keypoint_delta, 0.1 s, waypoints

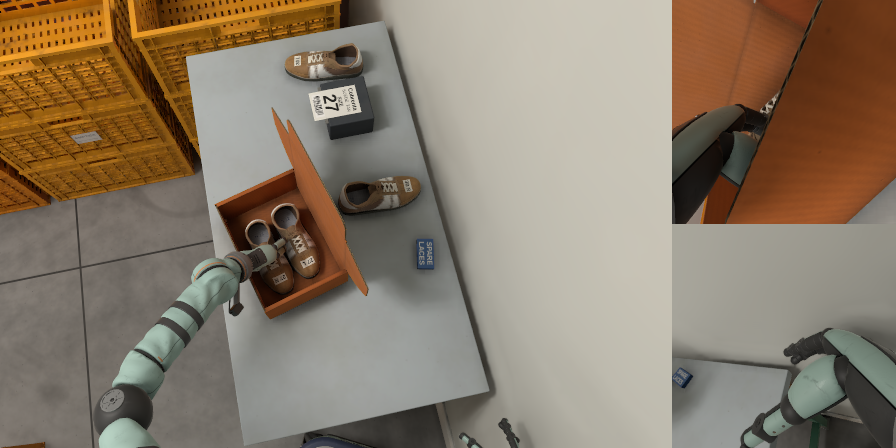R 275 1120 -45, -41 46 79, 88 42 22, 81, tips 13 -10 103, 18 89 104, 3 90 105. L -164 1226 328, -9 93 37, -88 10 -46, 66, tips 13 0 105, 18 -79 105, 4 -78 105. Base. Camera 1266, 0 95 31, 100 0 0

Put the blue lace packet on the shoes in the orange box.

R497495547500516485472504487t500511501i500489501m500487500 L504439500519507499505497501t500500500i500500500m500500500
